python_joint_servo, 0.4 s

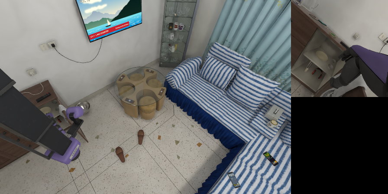R joints -65 34 93 2 -65 -2, 296 650 799, 19 38 -91, 40 81 42, 71, tips 15 5 122, 21 90 123, 4 90 123, -12 91 119, -28 91 104. Torso joints 15. Base. Camera -138 -677 2237, 59 18 -79, 29 -96 0
arm.servo_j([-1.132, 0.594, 1.617, 0.040, -1.128, -0.026])
arm.gripper.move(0.071)
arm.move_thumb(0.015, 0.005, 0.122)
arm.move_index(0.021, 0.090, 0.123)
arm.move_middle(0.004, 0.090, 0.123)
arm.move_ring(-0.012, 0.091, 0.119)
arm.move_little(-0.028, 0.091, 0.104)
torso.move(0.015)
base.move(0.000, 0.000, 0.000)

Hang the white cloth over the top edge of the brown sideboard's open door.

arm.servo_j([-1.164, 0.540, 1.815, -0.004, -1.208, 0.004])
arm.move_thumb(0.015, 0.004, 0.122)
arm.move_little(-0.028, 0.090, 0.104)
